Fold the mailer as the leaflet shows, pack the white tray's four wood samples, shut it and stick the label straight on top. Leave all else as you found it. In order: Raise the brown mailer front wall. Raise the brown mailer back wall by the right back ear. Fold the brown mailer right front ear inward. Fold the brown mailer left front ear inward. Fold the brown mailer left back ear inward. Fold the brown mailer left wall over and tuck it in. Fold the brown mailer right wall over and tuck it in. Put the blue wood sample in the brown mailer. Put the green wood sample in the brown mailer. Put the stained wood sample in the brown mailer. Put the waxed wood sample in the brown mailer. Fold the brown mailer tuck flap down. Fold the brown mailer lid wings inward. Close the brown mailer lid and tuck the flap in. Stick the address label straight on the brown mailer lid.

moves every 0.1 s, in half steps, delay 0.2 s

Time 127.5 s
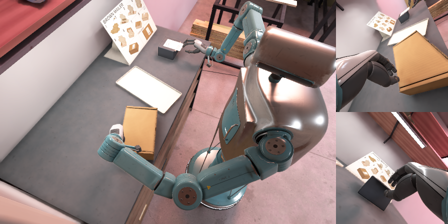C556 R539719519421552532452415520023t515528624i521566625m504565625e615650509 L462708348501600508523507403012t515467624i521440626m504440626e526674290

R484502506499502498500 L500500500
R469502512
R469502512
R474500511t500502500i500498500m500497500
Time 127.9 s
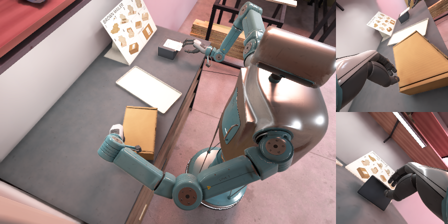C556 R537719520422553532451415520023t515528624i521566625m504565625e615650509 L462707348500600508523507403012t515467624i521440626m504440626e526674290

R476500510t500504500i500496500m500495500
R479500508t500504500m500495500
R486500504t500504500i500496500m500495500
Rt500504500i500496500m500495500
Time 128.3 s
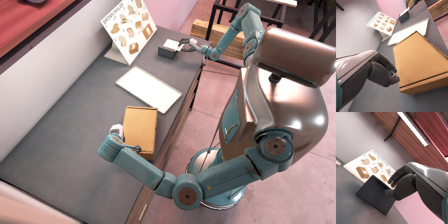C556 R532720522422553532451415520017t515530624i521563625m504562625e614652509 L462707348500600508523507403012t515467624i521440626m504440626e526674290

Rt500504500i500496500m500495500
Rt500504500i500496500m500495500
Rt500504500i500496500m500495500
Rt500504500i500496500m500500499
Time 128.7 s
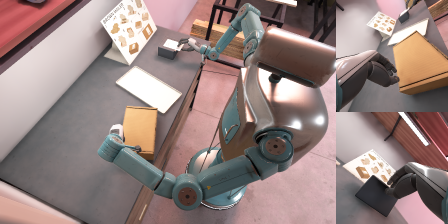C556 R531719522422553532451415520007t515535624i521558625m504556626e614653509 L462707348501600508523507403012t515467624i521440626m504440626e526674290

Rt500505500i500495500m500500499
R499502502t500505500i500495500
Rt500505498i500497498m500496499
R499502502t501511496i499493497m500494498
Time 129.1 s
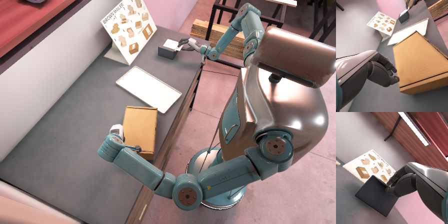C556 R531719522422553532451415520003t515537625i521555626m504556626e614653509 L462707348500600508523507403012t515467624i521440626m504440626e526674290

R509498496t502515494i499490495m500492497
R521494492t501513495
R533488487i500489495
R540480482t501513495i500490496
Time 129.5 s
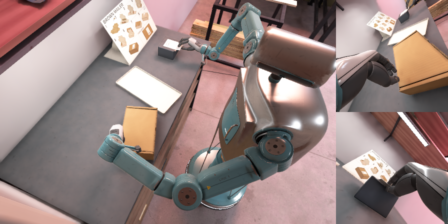C556 R531719522421553532451415520000t515541624i521554625m504555626e614652509 L461708348501600508524507403012t515467624i521440626m504440626e526674289

R542468483
R534460485i499492497
R526448489
R521436492t502512495e527436487
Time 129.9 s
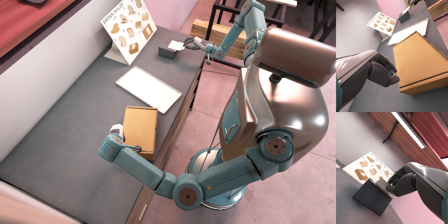C556 R539713519422553532451415521000t515542623i522552625m504553625e616646509 L462707348500600508523507403012t515467624i521440626m504440626e526674290

R512420495500500500500
R502416499
R500446500
R500480500
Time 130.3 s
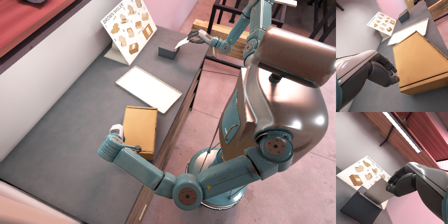C556 R543698517422554533451416521000t515542623i521553625m504553625e621632506 L462707348500600508523507403012t515467624i521440626m504440626e526674290

hold
hold
hold
hold
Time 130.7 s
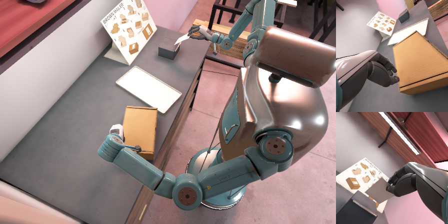C556 R543694517422554532451416521000t515542623i521553625m504553625e623626503 L462708348501600508523507403012t515467624i521440626m504440626e526674290

hold
R499502502
hold
hold
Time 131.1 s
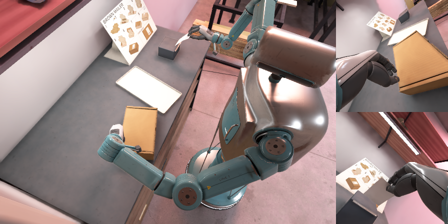C556 R543694517422553532451415521000t515542623i521553625m504553625e623626503 L462707348501600508523507403012t515467624i521440626m504440626e526674290

hold
R477498464499498502500
R452498430501494502500
R441498414501492502500
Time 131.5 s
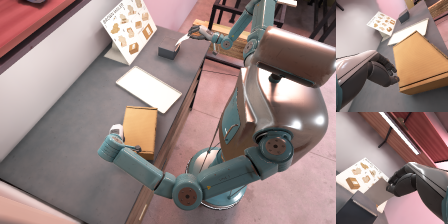C556 R542694517422553532451415520000t515542623i521553625m504553625e623626504 L462707348501600508523507403012t515467624i521440626m504440626e526674290

R443498415501492504500
R446498414501492504500
R446498412501492504500
R449498410501492504500
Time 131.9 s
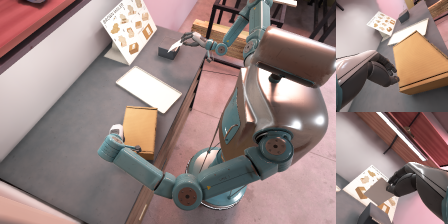C556 R530693499419551529452414517000t515542623i521553625m504553625e620634506 L462707348501600508523507403012t515467624i521440626m504440626e526674290

R451498411501492504500
R451500411503492505500
R453500410503492505500
R456500408501492502500
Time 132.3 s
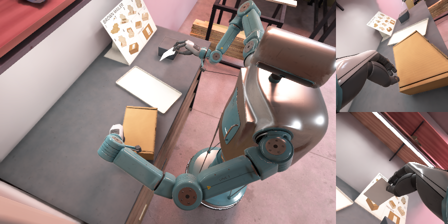C556 R519693479416548525454412514000t515542623i521553625m504553625e613650509 L462707348500600508523507403012t515467624i521440626m504440626e526674290

R456500406501492502500i499491496m501495498
R458500407501492504500
R460500407501492504500e436582463
R463502406501492504500e432574455
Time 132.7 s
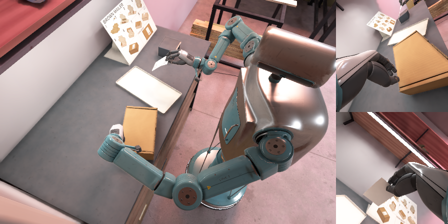C556 R509693459413546521456411511000t515542623i521552625m504552625e602670506 L462707348500600507523507403012t515467624i521440626m504440626e526674290

R463502404501492504500
R463502404501492502500
R465502405501492502500
R469502404501492504500e440550433
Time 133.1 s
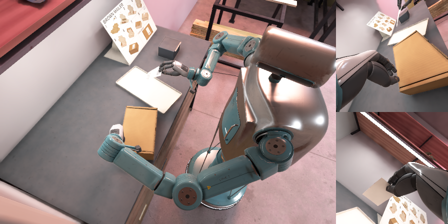C556 R501693439411543517458410508000t516542623i521552624m504552625e588687497 L462707348500600507523507403012t515467624i521440626m504440626e526674290

R470504402501492504500e441542431
R472504402501492504500e446536428
R472504402501492504500e451532425
R474506401501492504500e456526423
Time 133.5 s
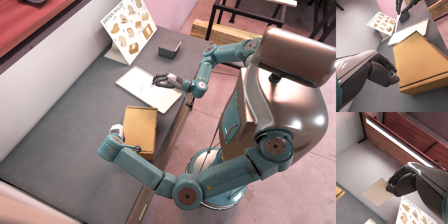C556 R494694417409540512460408505000t516542623i521552624m504552625e575699482 L462708348501600507523507403012t515467624i521440626m504440626e526674290

R477506400501492502500e460522422
R481508401501492502500e464518421
R481512401501492502500e469514420
R483518401501490504500e475510422
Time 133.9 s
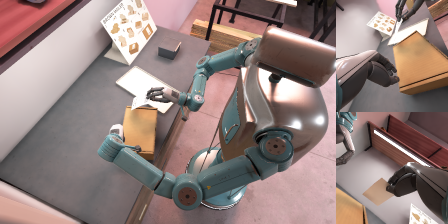C556 R489695396408537508463407502000t516542623i521552624m504552625e565705465 L462707348500600508523507403012t515467624i521440626m504440626e526674290

R486520411501492504500e483508429
R493516446t503513495e492504456
R499506481500498500500
hold
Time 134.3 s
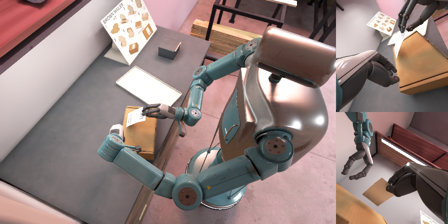C556 R486698376406535503465406499000t516542623i521552624m504552625e559707447 L462707348501600508523507403012t515467624i521440626m504440626e526674290

hold
R498510501500502500500
R498522499500506500500 L501500502
R500528500 L504500524
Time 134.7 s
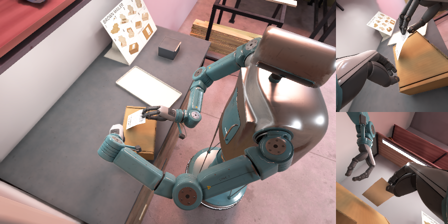C556 R486699375406535503465406499000t516542623i521552624m504552625e559707445 L462707348501600508523507403012t515467624i521440626m504440626e526674290

R506528500 L508500546499502502500
R510530501 L509500557
R515530500 L511502557
R515530498 L511502555
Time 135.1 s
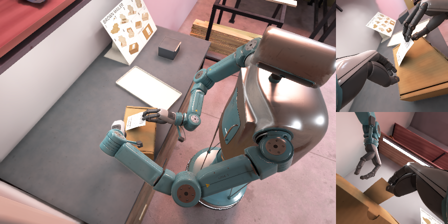C556 R486705375406535505465406500000t516542623i521552624m504552625e561709444 L463708354500600507523507403012t515467624i521440626m504440626e526674292

R513530499 L511504555
R511530499 L513506556498500499500
R508530500 L516510553e495500524
R504520499 L518520545
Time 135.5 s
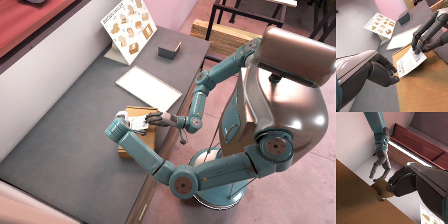C556 R489711375406535505465406500000t516542623i521552624m504552625e564711443 L465708366500600507523507403012t515467624i521440626m504440626e524675298

L518530532
L513532518
L507530504
L501526498
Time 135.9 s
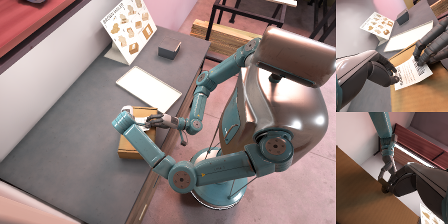C556 R490714375406535505465406500000t516542623i521552624m504552625e565712443 L469713375500600506523506403012t515467624i521440626m504440626e524677302

L501526498
L501526498t499501500
L501526498
hold
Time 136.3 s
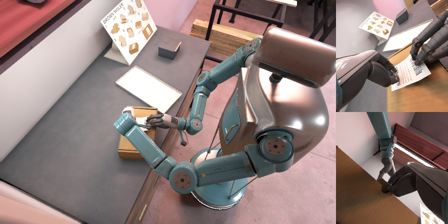C556 R490714375406535505465406500000t516542623i521552624m504552625e565712443 L469715375499600507523507403011t516466624i521440626m504440626e525679302

hold
R494494500499500483500t502510496i499494497m500497498e492496506
R489488501499500468500t501503499i500498499m500499499 Lt498502502
R489488501498500462500t500499500i500501500m500501500 Lm500499500
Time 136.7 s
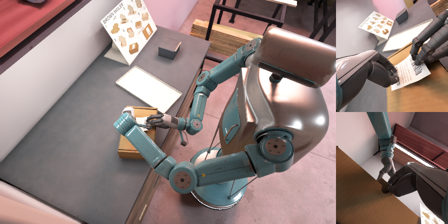C556 R490714375407536505464407500000t516542623i521552624m504552625e565712443 L469715375500600506523506403011t516466624i521440626m504440626e525679302

R489490501498500462500t500498500i500501500m500501500
R491494502499500466500t500498500i500502500m500502500 Lt498503501
R494498500498500470500t500497500i500503500m500503500
R496500501500500473500t500493500i500506500m500507500e489490495
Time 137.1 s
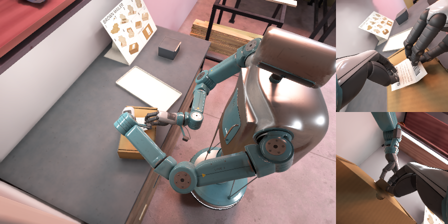C556 R489712375420559505441420501000t516540623i521554625m504554625e563711443 L469715375500600506523506403011t516465625i521440626m504439626e525679302

R498500501499500475500t499491501i500506501m500507500
R496500501499500475500t499491501i500505501
R498502499500500473500t499492501 Lt498504500
R506500500499500475500t499493501m500501500
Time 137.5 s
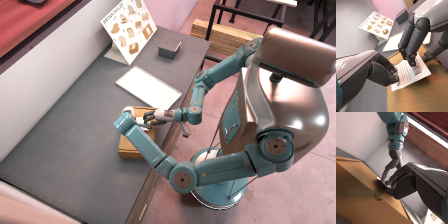C556 R489713375433574504426433501012t516534624i521560625m504561625e561710442 L469715375500600506523506403012t516466625i521440626m504439626e525679303

R515498500499500475500i500501500
R519496499498500477500t498494501 Lt497504501
R516496501498500477500t499502500e488494490 Lt496504501
R513500499498500477500t500505500e489492488 L499526498
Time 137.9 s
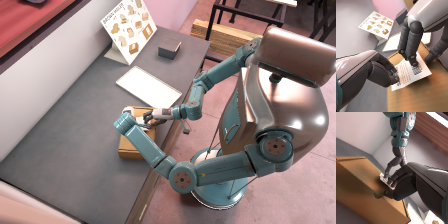C556 R491713375448585504415448501020t515527625i521562625m504562625e560709440 L469715376500600506523506403012t516466624i521440626m504439626e525679303

R511500499500500477500
R506500500500500485500
hold
hold
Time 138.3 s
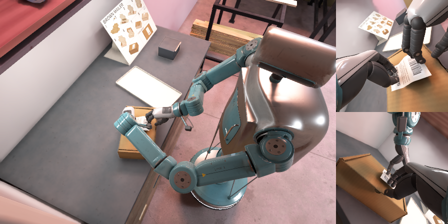C556 R495713375462593503407462501016t515531625i521562625m504562625e558707437 L469715376500600506523506403012t515466624i521440626m504439626e525679303

Lt497504502
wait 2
R496502501
R493504502
hold
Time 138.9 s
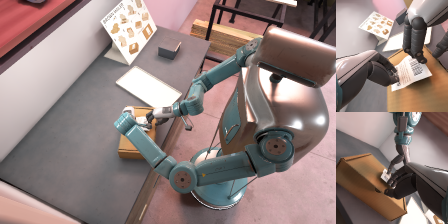C556 R496713375463593503407463501016t515531625i521562625m504562625e558707437 L469715376500600507523506403012t515466625i521440626m504439626e525679303

hold
Lt496505501
hold
R481492501498502491500t500503499i500499500 L499508489500498500500t496510500i500496500m500496500
R455476504498502479500t500507498i499496499m500498499 L500472479500494500500t497517500i500490500m500490500
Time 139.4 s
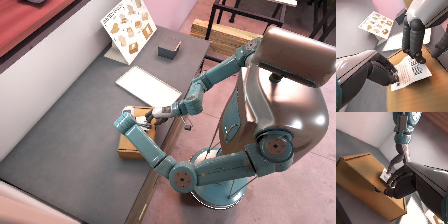C556 R495713375463593503407463501016t515531625i521562625m504562625e558707437 L469715376500600506523506403012t515466625i521440626m504439626e525679303

R437474503498500470500t500502500i500499500m500499500 L500442458500486500500t498525499i500485500m500486500
R430484503497500468500t500504499i500498499m500499500e445440480 L507434433498480499500t502518499i500483500m500484500
R434506504495502467500t501507498i500496499m500498499e447436495 L510452413496476499500t503513500i500482500m500483500
R444528505496502472500t500498500i500500501m500499500e457442504 L508466407496474499500t502512500i500482500m500482500
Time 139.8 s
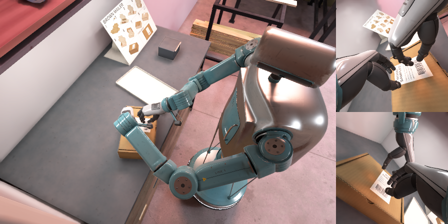C556 R486710375479598502402479502010t515535624i521560625m504561625e552702433 L470708369499600506530506405043t512485625i521428626m504428626e525677298

R464542502497500480500i500502501e474460509 L509474405498474499500t501514500i500482500m500482500
R485540502498500491500e490484512 L513478404498474499500t501515499i500483499m500482499
R498530501t500491501i500507500m500506500 L514482402497476497500t501513498i500488498m500486499
R502524501t500486500i500514500m500512500 L512484401497476497500
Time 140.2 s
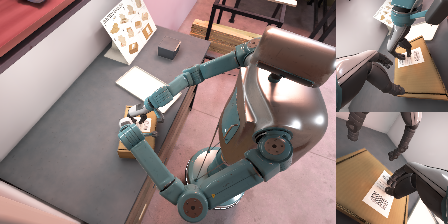C556 R476715376497600500400497503010t515535624i521559625m504560625e543690432 L472700349498600503547504412083t515502625i521404626m504405626e530674281

Rt500477501i500522500m500514500 L510488401497474497500t500504499i500498499e544480434
R502524501t501468501i500529500m500520501 L510492401496474499500e547478437
Rt501462499i500534498m500526500 L508492423496480499500
Rt501457496i500532496m500532498 L502496463
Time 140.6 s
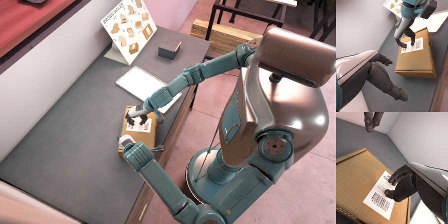C556 R476716376496600499400496503029t515527623i521572624m504571624e543690433 L475697328499600501563501423096t515512623i521399626m504394625e540671266

Rt500456493i500517498m500532496
Rt498467492i500501502m500524496
Rt501498500i500493503
Rt501514506i500492503m500506501
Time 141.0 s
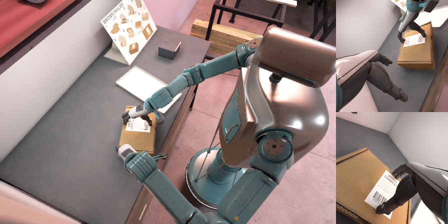C556 R476717376496600500400496503096t515481619i521606622m504602621e543690433 L476696321500600500568500427096t515512623i521398625m504394625e545669260

Rt501518507i500492503m500491504
Rt500513504
Rt500509503i500494502m500488503
Rt500509502 L498502499
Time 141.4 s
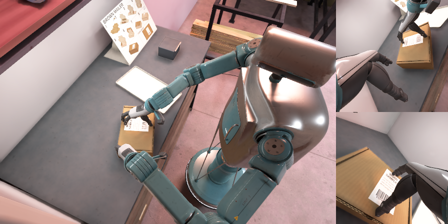C556 R476717376495600499400495503096t515485622i521603624m504612622e543690433 L476696321500600499568500427096t515512623i521398625m504394625e544669260

Rm500490502
hold
Rm500490502
hold
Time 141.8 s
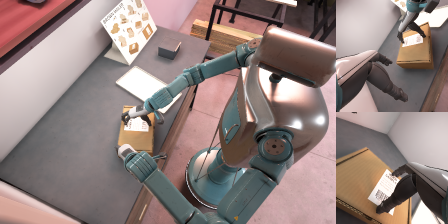C556 R476717376495600499400495503096t515488623i521602625m504609623e543690433 L476696321500600499568500427096t515512623i521398625m504394625e544669260

hold
R503518503 L498502499
hold
Rt500509502m500495502
Rt500513503i500494501m500493502
hold
Rt500514503i500494502
Rt500514503i500494502
Rt500515502i500493501m500492501
hold
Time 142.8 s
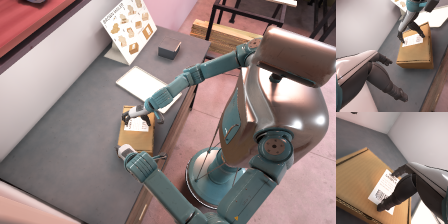C556 R476716376495600499400496503096t515492624i521599626m504608624e543690433 L476696320500600499568500427096t515512623i521398625m504394625e545669260

R501504511501498496500i500494501m500494502
R502470528501490496500t501504501i500500501m500497501
R503440549501484498500t500491499i500506499m500500501
R503430568501482498500t500485498i500510498m500504500
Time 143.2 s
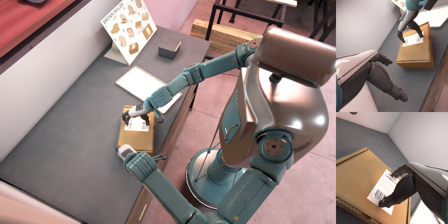C556 R476715377498600499400498502082t515502625i521595626m504603625e543690434 L476696320500600499568500427096t515512623i521398625m504394625e545669260

R503446582501480498500 L500500500
R503460592501480498500
R503468597501482498500i500502499
R503474597501482498500t500499500
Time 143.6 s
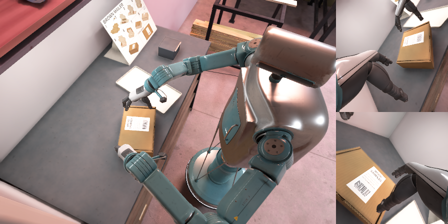C556 R477703392498600499401498488096t515489623i521604625m504606626e542686446 L476696320500600500568500427096t515512623i521398625m504394625e545669260

R503480597501482498500e523486578
R505486599501482498500
R503488582501486498500
R500494542501492498500
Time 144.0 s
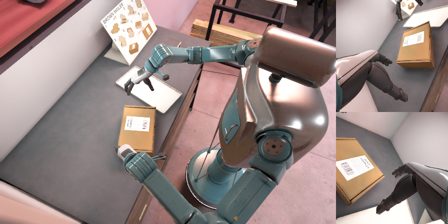C556 R478697413500600499403499474096t515488623i521606624m504606626e546684462 L476696320500600500568500427096t515512623i521398625m504394625e544669260

R499500510
hold
hold
hold
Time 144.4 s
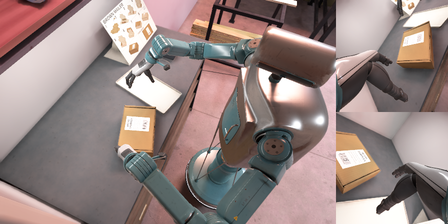C556 R478696421500600500405500469096t515488623i521606624m504606626e549683470 L476696320500600499568500427096t515512623i521398625m504394625e544669260

hold
R502500499
hold
R502500501
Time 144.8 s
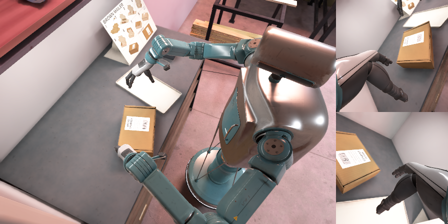C556 R478696421501600500405500469096t515488623i521606624m504606626e549683470 L476696320500600499568500427096t515512623i521398625m504394625e544669260

hold
hold
hold
hold
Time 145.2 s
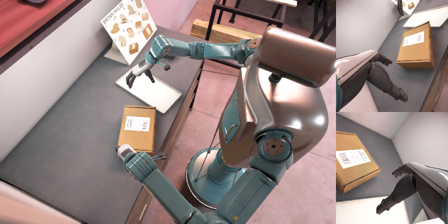C556 R478696421501600500405500469096t515488623i521606624m504606626e549683470 L476696320500600499568500427096t515512623i521397625m504394625e544669260

hold
hold
hold
hold
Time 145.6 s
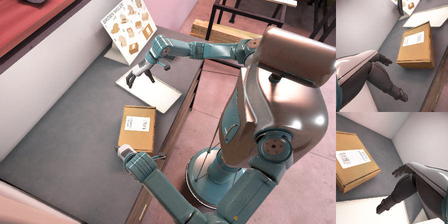C556 R478696421501600500405500469096t515488623i521606624m504606626e549683470 L476696320500600499568500427096t515512623i521397625m504394625e544669260

hold
hold
hold
hold
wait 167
done
